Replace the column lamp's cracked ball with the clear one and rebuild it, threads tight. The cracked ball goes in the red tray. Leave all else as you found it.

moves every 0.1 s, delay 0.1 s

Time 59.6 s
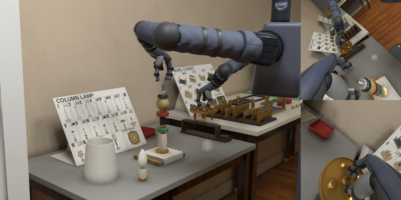C511 R575603738500600500426500567019t516529624i524564626m506562625r490543555l478542550e659524760 L519553650500600500433500426049t514485624i523421626m506421626r490460566l478461560e519509558

R501504500500495500500t501520493i498486495 L500501499500510500500
R501510501500492500500m500494497 L500502500500518500500
R501518501500494500500t502520494 L500503501500526500500
R500523501 L500504501500531500500e495501527
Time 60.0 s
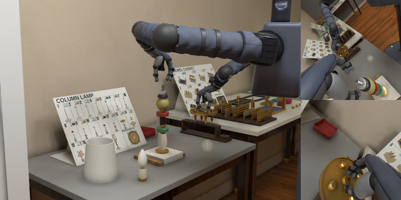C511 R575606738500600500421500561019t514529624i524563626m506562625r490543555l478542550e660525760 L519554650500600500421500439049t514485624i523421626m506421626r490460566l478461560e518510561

R500525500 L500504500499533500500
R500522499 L500503499499533500500
R501517499 L501504499500533500500
R500512500 L501504499500533501500
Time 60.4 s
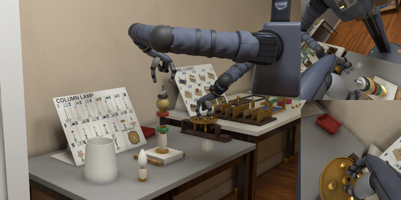C511 R575617738500600500420500561019t514529624i524563626m506562625r490543555l478542550e656529760 L519556650500600500401500489049t514485624i523421626m506421626r490460566l478461560e516512576

Rt503521494 L501504500500534501500e500500530
L500504500500534500500e502494527
L500504500500533500500e504485524
L500506500500533500500t501495500i500505500m500505500e505480525
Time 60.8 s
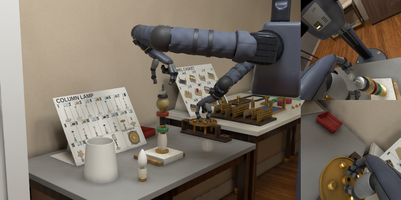C511 R575619738500600500420500561019t514529625i524563626m506562625r490543555l478542550e655530760 L519557650500600501405500532049t514485624i523421626m506421626r490460566l478461560e516511585

L501510500499532501500e507477522
R501500499 L501515500500528501500t500498500i500501500m500501500e506482519
L500519499500517500500t500493499i500503499m500503499r500500499l501499499e503494513
R500500499t503515496i498490497m500496499 L500520499500507500500t500497500i500505500m500505500r500500501l501500500e501502505
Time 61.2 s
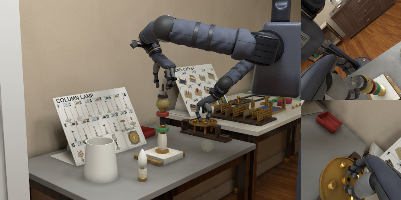C511 R575619738500600500421500561019t514529625i524563626m506562625r490543555l478542550e655530760 L519562650500600500428499569042t515481624i523424626m506425626r490460566l478461560e519503594

Rt501504499i500497499m500499500 L500513499t500496500
R500500500t500499500i500501500m500501500 Lt500497500i500504500m500505500
Rt500498500i500502500m500502500 L500500500t500496500i500505500m500506500
Rt500497500i500503500m500503500 Lt500501500i500505500m500505500
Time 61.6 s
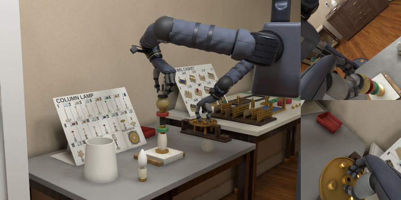C511 R575619738500600500420500561022t515527625i524565626m506564625r490543555l478542550e655530760 L519567649500600500430500571031t515477624i523430625m506432625r490460567l479461560e519504596

Rt500496500i500505500m500504500 Li500505500m500505500r500500499
Rt500493500i500507500m500506500r500499502l500499501 Lt500498500i500501500m500501500
Rt500496500i500505500m500505500r500498506l501498505 Lt501489498i500503499m500504498r500500498l500499499
Rr500499504l501497505 Lt502481496i499506498m500507497r500500497l500500497
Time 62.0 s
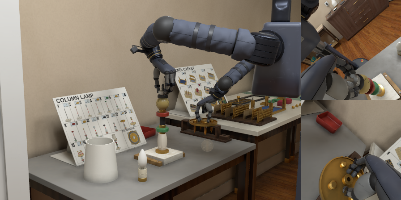C511 R575619738500600500421500561035t514521625i524572626m506570625r490542558l478541552e655530760 L519567649500600500429499571028t515477624i524434626m506434626r490460566l479461559e519504596

Ri500500499r500499506l501499505 Lt502478494i499509497m500509496r500500497
R500499500t501497499i499503499m500504500r500499505l500500504 L500500500500497500500t502480494m500510496r500500497l501500497
R500494500t501496499i500504500m500505500r500499505 L500500500500484500500t502480494i499510497m500511496r500500497
R500487499r500500502l500500502 L500499500500469500500r500500497l501499498
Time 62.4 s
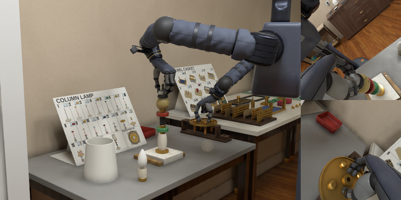C511 R575619738500600500421500561039t515519624i524574625m506573625r490540564l479539558e656530760 L519567650499600500427500568025t515475624i524434625m506435625r490460562l479461556e519504596

R500481499e505490501 L500499499500456500500r500500497l500500498e496500471
R500478499 L500500499500448500500
R500480500t500500501 L500499499500444500500t504480495r500499497l500500498e498498455
R500485500 L500499499501443500500
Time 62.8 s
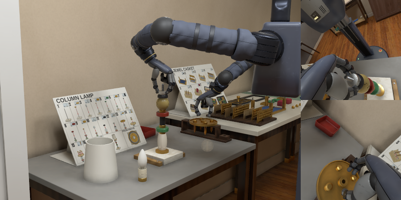C511 R575611738500600500421500561044t515517624i524576626m506576625r490541566l479539559e658527760 L519567650499600499400499508025t514475624i524435625m507435626r490460559l479461554e517505585

R500492500 L500499499501443500500e505492448
L500499499501444500500t504479495r499499499l500499499
L501500499500444500500e512484455
L501500499500445500500
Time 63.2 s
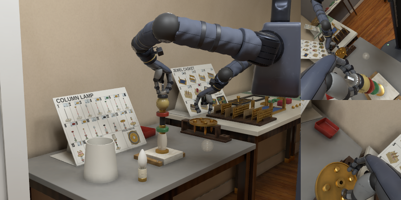C511 R575608738500600500421500561044t515517625i524576626m506576625r490541566l479539559e659526760 L519567650500600499434499425025t515475624i524435625m507435626r490459557l479460552e520500560

L501499499501451500500t504480494r500498499l500499499e516471475
L501500500501458501500
L502500500500463501500
L502500500500471500500e517454514
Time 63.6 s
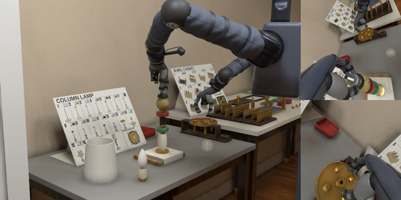C511 R575608737500600500421500561044t515517625i524576626m506576625r490541566l479539559e659526760 L519567649500600499494499400025t515475624i524435625m507435626r490457556l478459551e526486555

L502500500500477500500e517457519
L502500500500480501500e512472515
L502500500499481501500e507485509
L502500500499481500500e503494505
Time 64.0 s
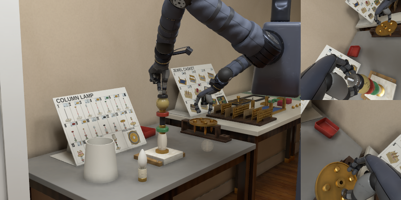C511 R575608738500600500420500561044t515517625i524576626m506576625r490541566l479539559e659525760 L519567649500600500522500402025t515475624i524435625m506435626r490457556l478459551e531475559

L502500500499478500500e497506498
L502500500500471501500e489520493
L501500500500466501500t505479494e485527496
L501499500500461501500e483527507
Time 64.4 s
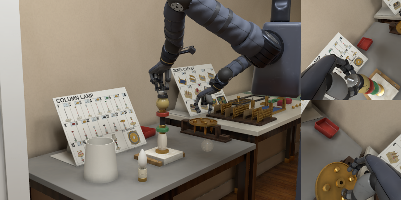C511 R575608738500600500421500561044t515517625i524576626m506576625r490541566l479539559e659526760 L519567649501600500556499417025t514475624i524435625m506435626r490457556l478459551e530478559

L501499501500454501500
L501500501500447501500
L502499501499444501500e497492557
L501499502499444500500
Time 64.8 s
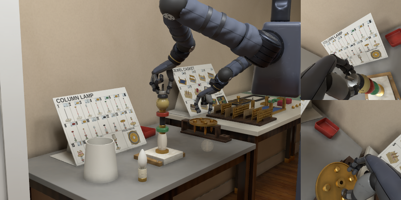C511 R575608737500600500421500561044t515517625i524576626m506576625r490541566l479539559e659525760 L519567649501600501596499473025t516475624i524434625m506435625r490457556l478459551e524484568

L501500502499444500500e503497555
L501499501499443500500
L501499501498443500500e506502545
L500500502498447500500
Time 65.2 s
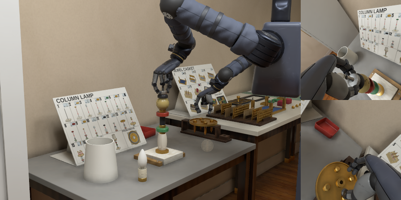C511 R575608737500600500421500561044t515517625i524576626m506576625r490541566l479539559e659526760 L519567649501600501585499553025t516475624i524434625m506435625r490457556l478459551e525483590

L500499502499455501500e504506526
L500499501500467500500
L500500501500483500500
hold
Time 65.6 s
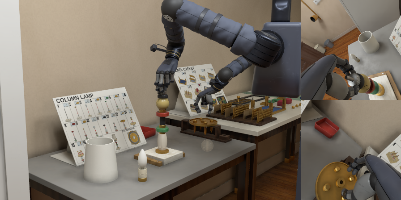C511 R575608738500600500421500561044t515517625i524576626m506576625r490541566l479539559e659526760 L519567649500600501542499591025t516475624i524434625m506435626r490457556l478459551e527485600

hold
R500500500 Lt503483496i498509498m499509497
Lt501493498i499504499m500504498
L499499501499502500500t500501500i500499500m500499500
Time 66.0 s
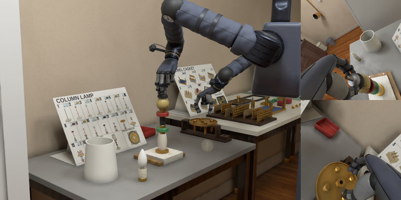C511 R575608738500600500421500561044t515517625i524576626m506576625r490541566l479539559e659526760 L519567649500600501540499591026t516475624i524434625m506435626r490457556l478459551e526485601

L500500501500505500500t500502500i500498500m500498500
L500500501500516500500t500503500i500497500m500497500
L499500500500529500500t500504500i500497500m500497500
L499499500500543500500t500503500i500497500m501497500e500489481
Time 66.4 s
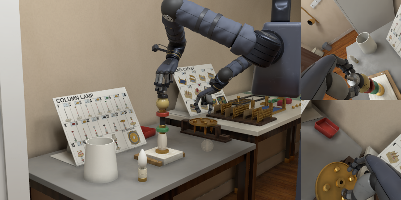C511 R575608738500600500421500561044t515517625i524576626m506576625r490541566l479539559e659526760 L519567650500600500555500584032t516477624i524430626m506431626r490457556l478459551e526485600

L500499500500552500500t500501500
L501499499500555500500m500497500r500501501l500501501e499490464
L501500499500555500500t499500500r500501502l501503503
L500500499501556500500m500499500r500502506l501502505e498500449
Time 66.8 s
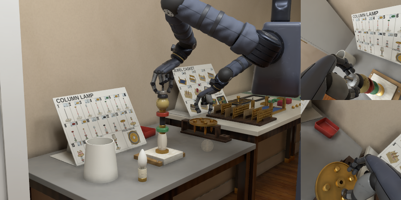C511 R575608738500600500420500561044t515517625i524576626m506576625r490541566l479539559e659525760 L519566650501600500597499524037t516479624i524428626m507428626r490458557l478459551e526481589

L500500499501556500500t499499500r500501504
L500500499500556500500e501510443
L500500499500554500500r500500502l500500502
L499500499501547500500e506507461
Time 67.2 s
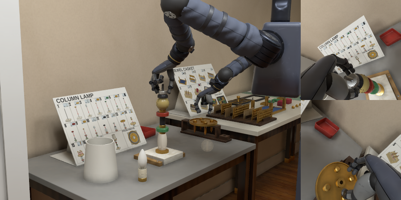C511 R575608737500600500421500561044t515517625i524576626m506576625r490541566l479539559e659526760 L519567649501600499583499445036t515479624i524428626m507427626r490459561l479461556e525483567

L499500500501539500500r500500502l500500502e507498476
L500500500501535500500r500500502
L499500500500532499500r500500502l501500502
L498500500500530500500r500500502e497514489
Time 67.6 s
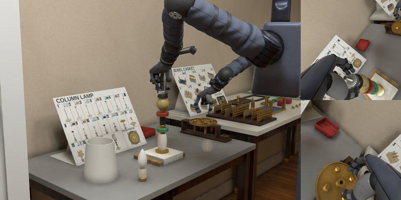C511 R575608738500600500421500561044t515517625i524576626m506576625r490541566l479539559e659525760 L520567649500600499539499408036t515479624i524428626m507427626r490459564l478461558e527483555

L498500500501528500500e492530485
L499500499500528500500r500501501
L499500499500531500500
L500500500500536500500
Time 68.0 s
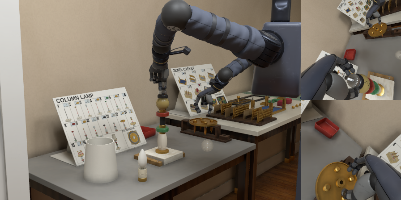C511 R575608737500600500420500561044t515517625i524576626m506576625r490541566l479539559e659526760 L519566649500600499498499400036t515479624i524428626m507427626r490460566l479461559e525492551

L501500500501538500500
L500500500500544500500
L500501500500551500500e487518532
L500501500500556499500
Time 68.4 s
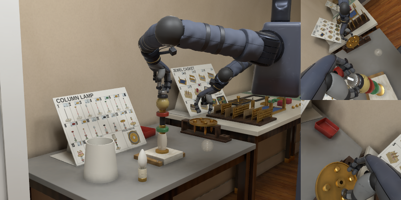C511 R575608737500600500421500561044t515517625i524576626m506576625r490541566l479539559e659526760 L519566649499600499442499419036t515479624i524428626m507427626r490460566l479461559e521505554

L500500501500557500500
L500500501500556500500e493506551
L500500500499556501500
L500500500499557501500e501498549
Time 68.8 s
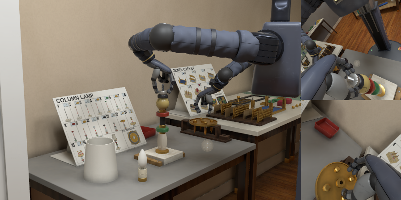C511 R575608738500600500421500561044t515517625i524576626m506576625r490541566l479539559e659525760 L519566650500600501401500487036t515479624i524428626m507427626r490460566l479461559e516510573

L500501500499556501500t500498500i500503500m500504499
L500500500499549501500t500495500i500506500m500506499e505492536
L500500500499541501500m500506500e506485528
L499499499499525501500t500501500i499506500m500505500
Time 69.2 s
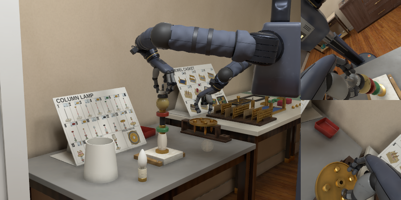C511 R575608738500600500421500561044t515517625i524576626m506576625r490541566l479539559e659526760 L519567650501600501419500559029t515476624i524432626m507432625r490460566l479461559e517509591

Lt500498500i499503500m499500500
Lt500490498i499505498m499503498r500499498l500500499
L499500500500498501500t501482495i499508497m500505497r500500497l500500497
L499500500500487501500t501485496i499507498m500505498r500500497
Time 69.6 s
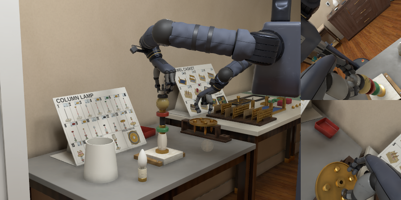C511 R575608738500600500421500561044t515517625i524576626m506576625r490541566l479539559e659525760 L519567649500600500428500569026t515475624i524433625m506433625r490460564l479461558e518506595

L500500500500473501500t501488497r500500497l501499497e498499485
L500500499500460500500r500500497
L500499499500450500500t503489497r500500497l501499498
L500499499501445500500t504486497i499508498m500505498r500500497l500500498
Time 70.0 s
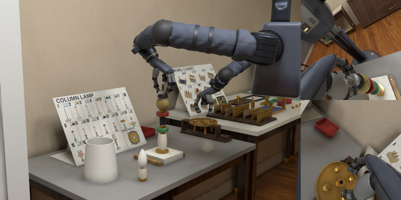C511 R575608738500600500421500561044t515517625i524576626m506576625r490541566l479539559e659526760 L519567650499600500405500532026t513474624i524433625m506434625r490460561l479460555e517507590

L500499499501444500500t504484496i499509497m500506498l500500498e500500450
L500499499501444500500t504483496i498510497m500507498r500499497l500500498
L500499499500444500500l500499498e508491448
L501499499500443500500
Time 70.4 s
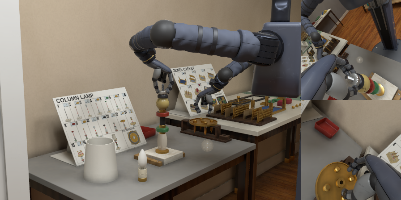C511 R575608738500600500421500561044t515517625i524576626m506576625r490541566l479539559e659526760 L519567650499600499412499453025t513474624i524433625m506434625r491459558l479460552e517507570

L501500499501444500500r499499499l500499499e514482457
L501499499501450500500
L501499499501457500500
L501500500500461501500t505484495r500498499e513467491
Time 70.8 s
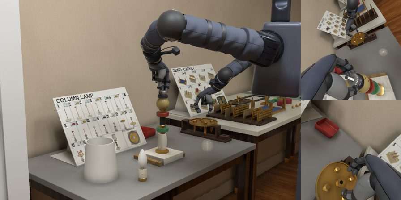C511 R575608737500600500421500561044t515517625i524576626m506576625r490541566l479539559e659526760 L519566649500600499469499405025t513473624i523433625m506434625r490458556l478459551e522500553

L502500500500466501500
L502500500500470500500
L502500500500473500500e507477507
L502500500500473500500e502494503
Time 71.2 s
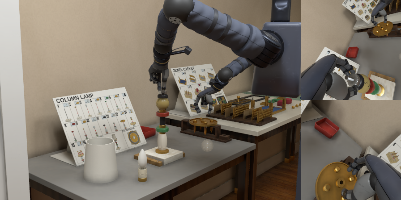C511 R575608738500600500421500561044t515517625i524576626m506576625r490541566l479539559e659526760 L519566649501600499518499402025t514474624i523433625m506434625r490457556l478459551e527487553

L502500500500469500500e495511501
L502500500500464501500e489523502
L501499501500460501500e486526512
L501499501500454501500e486517526
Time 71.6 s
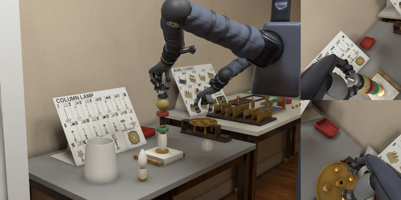C511 R575608737500600500421500561044t515517625i524576626m506576625r490541566l479539559e659525760 L519567649501600500561499421025t514474624i523433625m506434625r490457556l478459551e525490553

L501499501499448500500
L501499501499444500500
L501499502499443501500e495494560
L501499502499444501500e500491558
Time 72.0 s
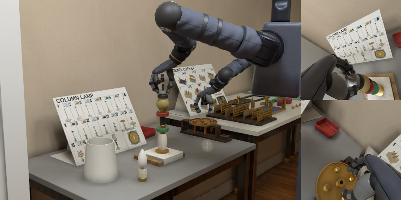C511 R575608737500600500421500561044t515517625i524576626m506576625r490541566l479539559e659526760 L519566649501600501600499496025t514474624i523433625m506434625r490457556l478459551e520492574

L501499501499444500500e503494553
L501499501499444500500t506483496l500499500e504499545
L501500501499445500500e510491543
L500499501499451500500e513486535
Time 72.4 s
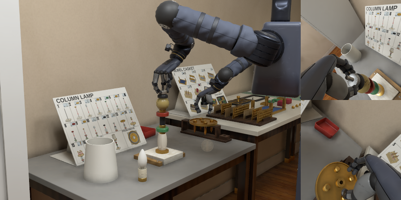C511 R575608738500600500421500561044t515517625i524576626m506576625r490541566l479539559e659525760 L519566649500600501578499562025t514474624i523433625m506434625r490457556l478458551e521491590

L500499501499461500500e511489526
L500499501499477499500
L499499501500491499500
hold
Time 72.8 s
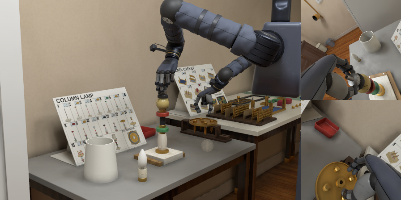C511 R575608738500600500421500561044t515517625i524576626m506576625r490541566l479539559e659525760 L519566649500600500541500591025t515473624i523433625m506434625r490457556l478458551e525487600

hold
Lt503487497i499509498m500505498
L499500501500501500500t501495499i500503499m500502499
L499500501500502500500t500501500i500499500m500499500
L500499501500504500500t500502500i500498500m500498500
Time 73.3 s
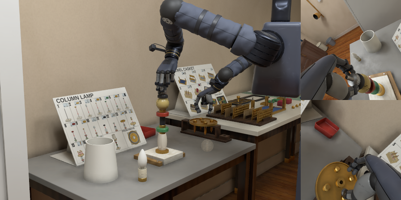C511 R575608738500600500421500561044t515517625i524576626m506576625r490541566l479539559e659525760 L519566649500600501541499591026t515474624i524432625m506434625r490457556l478458551e525487600

L500500501500516500500t500503500i500497500m500497500
L499500501500530500500t500503500i500497500m500497500e501492490
L500500500500543500500m500498500
L501499499500551500500m500498500e500488472
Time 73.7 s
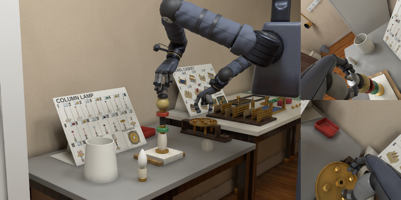C511 R575608738500600500421500561044t515517625i524576626m506576625r490541566l479539559e659526760 L519566650500600501560499580033t515477624i524429625m506430625r490457556l478458551e526485598

L501499499500555500500r500501502l500500503
L500499499500556501500r500502506l501502505e498495456
L500500499500556500500r500502504l501503506
L500500500500556500500r500502506l500501503e499506445
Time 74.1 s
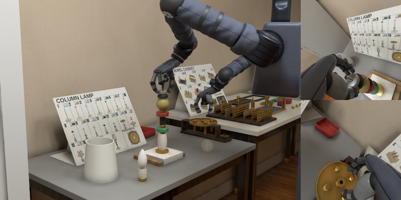C511 R575608738500600500421500561044t515517625i524576626m506576625r490541566l479539559e659526760 L519566650500600500599500514035t515478624i524428625m506428625r490458558l478459554e525482583

L500500499501556500500r500501505l500500502
L500500499501554500500l500500502e504512446
L499500499501547500500r500500502e507506461
L499500500500540500500e508498477
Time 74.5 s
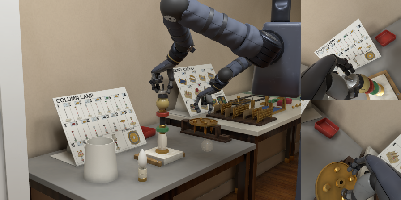C511 R575608737500600500421500561044t515517625i524576626m506576625r490541566l479539559e659526760 L519566649500600499578499437035t515478624i524428625m506428625r490460565l478460558e525486561

L500500500500535499500
L499500500500532499500l501501501
L498500500501530500500e497516488
L498500500501530500500e492531486
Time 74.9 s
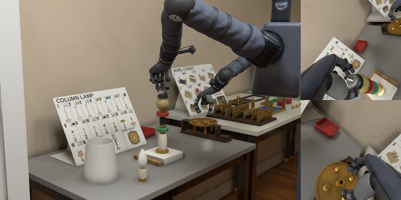C511 R575608738500600500421500561044t515517625i524576626m506576625r490541566l479539559e659526760 L519566649500600499529499404035t515478624i524428625m506428625r490460566l479461559e527488552

L499500499500530500500
L499500499500533500500
L501500500500536500500
L501500500500539500500
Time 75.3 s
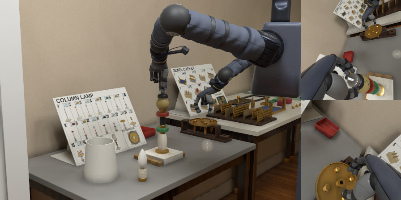C511 R575608737500600500421500561044t515517625i524576626m506576625r490541566l479539559e659526760 L519566649500600499490499401035t515478624i524428625m506428625r490460566l479461560e524498550

L500500500500546500500
L500501500500553500500e487518534
L500501501500556500500
L500500501500556500500e490508550
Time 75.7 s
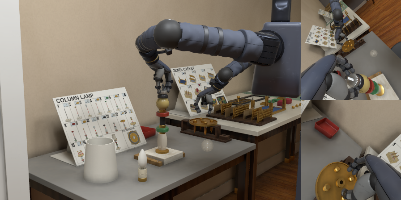C511 R575608737500600500421500561044t515517625i524576626m506576625r490541566l479539559e659526760 L519566649499600499431499428035t515478624i524428625m506428625r490460566l479461560e519508559

L500500501500556500500
L500500500500557500500e498499551
L500501499499557501500
L500500500499555501500t500496500i500505500m500504500
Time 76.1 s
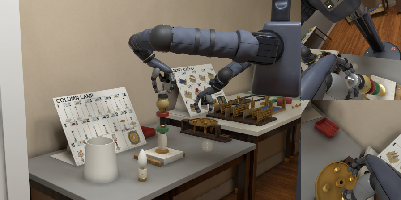C511 R575608738500600500421500561044t515517625i524576626m506576625r490541566l479539559e659526760 L519566650501600501400500502035t515478624i524428625m506428625r490460566l479461560e516511579

L500500501499548501500t500495500e505492535
L499500500499538502500i500506500m500504500e506483526
L499499499499521502500t500501500i500503500m500504500
L500500499i500501500m500504500
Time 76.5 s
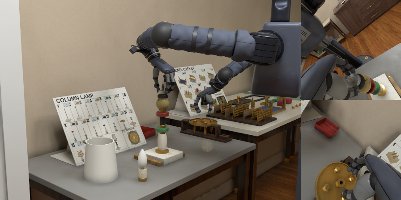C511 R575608738500600500421500561044t515517625i524576626m506576625r490541566l479539559e659526760 L519566650501600501424500566029t515476624i524432626m506432625r490460566l479461560e518508594

Lm500505500
L499500500500497501500t500494499i500504499m500501499
L499500500500485501500t501486497i499507498m500503498r500500498l500499498
L499500500500470500500t501480495i499510497m500507496r500500497l501500497e497501484
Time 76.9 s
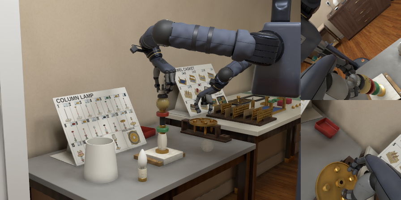C511 R575608738500600500421500561044t515517625i524576626m506576625r490541566l479539559e659526760 L519566650500600500426500567028t515477624i524434626m506434625r490460566l479461560e518507593

L500500500500457500500t501487497i499507498m500506498r500500497l501500497
L500500499500449500500m500506498r500500497l501500497
L500499499500445500500t502488497r500500497
L500499500500444500500t503486497i498508498m500507498r500500497l500500498e501500450
